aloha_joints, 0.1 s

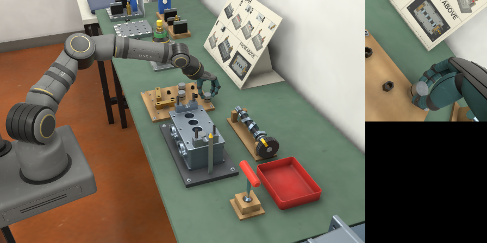R joints 136 -63 117 74 71 40 -25, 658 84 33, 0 0 -100, 100 -3 0, 25, tips 13 21 105, 20 59 105, 5 58 105. Torso joints 515. Base. Camera 54 -957 784, 35 73 -59, 89 -46 -4
[2.371, -1.103, 2.035, 1.288, 1.241, 0.702, -0.442, 0.31, 0.013, 0.021, 0.105, 0.020, 0.059, 0.105, 0.005, 0.058, 0.105, 0.515, 0.000, 0.000, 0.000]

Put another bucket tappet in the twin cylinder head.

[2.371, -1.103, 2.035, 1.288, 1.241, 0.702, -0.442, 0.11, 0.013, 0.027, 0.103, 0.020, 0.054, 0.105, 0.005, 0.055, 0.104, 0.515, 0.000, 0.000, 0.000]
